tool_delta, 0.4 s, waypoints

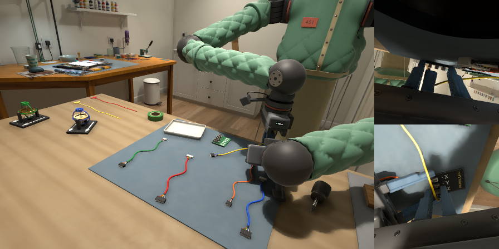R 247 309 519, -2 100 2, 17 -1 98, 16. L 237 324 511, 15 47 87, -99 0 17, 44. Camera 338, 3 43 90, 100 -6 0

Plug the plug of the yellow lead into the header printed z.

R502500497500500500500 L504500502500501500490
